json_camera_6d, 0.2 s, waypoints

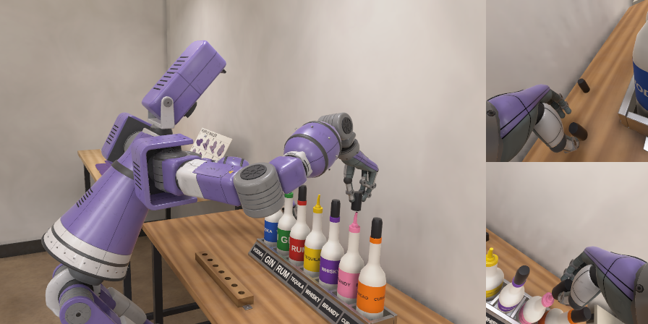R 310 93 1212, -2 98 22, 89 -8 45, 18, tips 14 28 124, 23 61 125, 7 62 126, -10 43 56. L 170 249 1798, -2 98 21, -100 -3 6, 46, tips 15 -16 125, 24 -78 125, 6 -78 126, -10 -40 66. Base. Camera 703, 2 -98 -22
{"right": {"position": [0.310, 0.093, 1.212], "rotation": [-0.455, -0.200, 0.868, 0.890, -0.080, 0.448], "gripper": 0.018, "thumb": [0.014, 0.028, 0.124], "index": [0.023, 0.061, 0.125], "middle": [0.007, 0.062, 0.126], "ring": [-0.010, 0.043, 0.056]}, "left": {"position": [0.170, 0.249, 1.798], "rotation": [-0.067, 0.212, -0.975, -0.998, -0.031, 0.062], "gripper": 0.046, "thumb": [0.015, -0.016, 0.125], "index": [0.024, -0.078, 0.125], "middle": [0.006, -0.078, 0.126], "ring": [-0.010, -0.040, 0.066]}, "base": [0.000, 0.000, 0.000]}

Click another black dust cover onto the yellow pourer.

{"right": {"position": [0.309, 0.111, 1.215], "rotation": [-0.455, -0.201, 0.867, 0.890, -0.081, 0.448], "gripper": 0.003, "thumb": [0.018, 0.055, 0.115], "index": [0.021, 0.047, 0.120], "middle": [0.006, 0.049, 0.120], "ring": [-0.010, 0.043, 0.056]}, "left": {"position": [0.170, 0.268, 1.802], "rotation": [-0.064, 0.212, -0.975, -0.998, -0.031, 0.059], "gripper": 0.038, "thumb": [0.015, -0.021, 0.125], "index": [0.024, -0.073, 0.125], "middle": [0.006, -0.072, 0.126], "ring": [-0.010, -0.040, 0.065]}, "base": [0.000, 0.000, 0.000]}
